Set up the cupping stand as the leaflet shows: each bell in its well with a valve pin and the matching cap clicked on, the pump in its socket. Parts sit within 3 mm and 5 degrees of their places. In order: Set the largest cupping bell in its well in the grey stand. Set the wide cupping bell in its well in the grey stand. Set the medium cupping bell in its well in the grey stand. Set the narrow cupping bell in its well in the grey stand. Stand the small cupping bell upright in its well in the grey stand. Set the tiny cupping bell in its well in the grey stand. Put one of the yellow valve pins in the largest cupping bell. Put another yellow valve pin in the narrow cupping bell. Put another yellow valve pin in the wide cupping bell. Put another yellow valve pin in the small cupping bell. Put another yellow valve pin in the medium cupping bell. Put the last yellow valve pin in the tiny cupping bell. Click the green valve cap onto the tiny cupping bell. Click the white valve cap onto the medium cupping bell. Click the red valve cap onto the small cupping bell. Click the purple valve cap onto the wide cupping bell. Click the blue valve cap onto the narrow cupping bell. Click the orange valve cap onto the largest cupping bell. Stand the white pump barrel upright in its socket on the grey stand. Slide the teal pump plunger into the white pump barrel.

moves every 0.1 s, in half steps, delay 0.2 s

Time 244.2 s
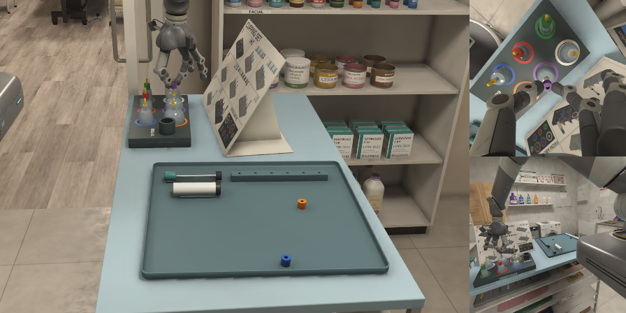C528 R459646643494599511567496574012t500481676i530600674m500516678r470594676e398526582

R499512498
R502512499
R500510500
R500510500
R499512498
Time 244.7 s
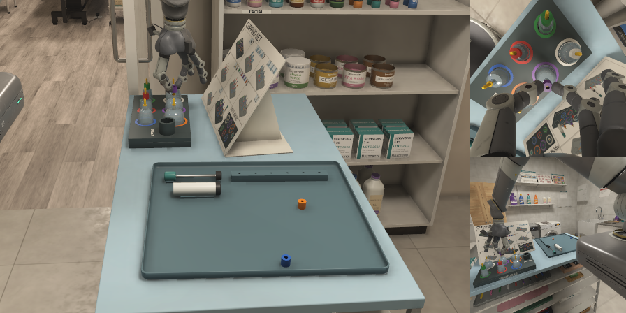C528 R459649643495599512567494574012t500481676i530600674m500516678r470594676e398527582

R501512497
R500510500
R500510500
R500510500
R500508500
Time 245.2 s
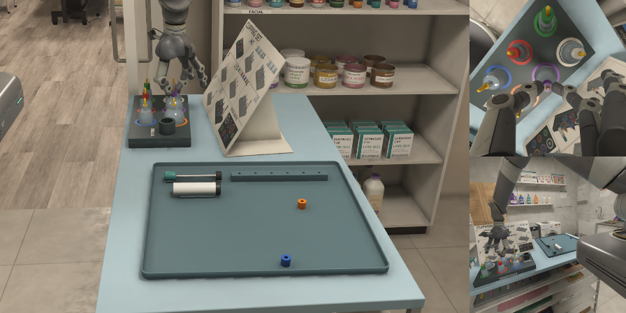C528 R459652643495599512567494574012t500481676i530600674m500516678r470594676e399528583

R500504500
hold
hold
R499504498t500518492i500499500m500472486
R499506498t500520491m500469484
R500510500i500498500m500468484
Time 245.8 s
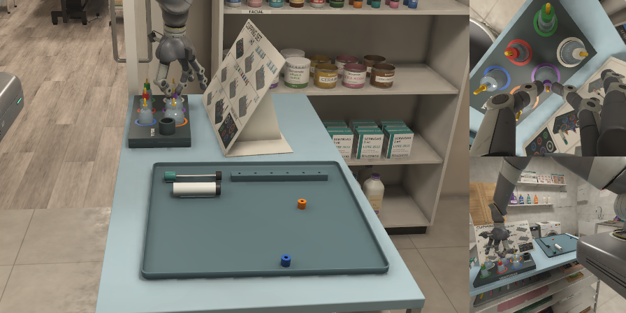C528 R460654643495599512567494574012t500481676i530600674m500516678r470594676e400529583

R500514500t500520491i500497501
R499516498i500496502
R499518498
R500518500
R500520500
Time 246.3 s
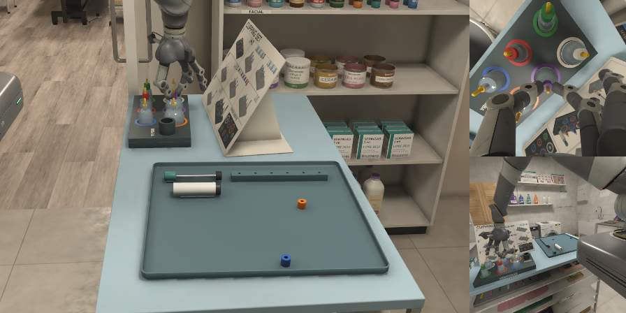C528 R459655643496599513567493574011t500482675i530596676m500516678r470594676e400529583

hold
R499518498
R499510498
R499502498
R500502500
hold
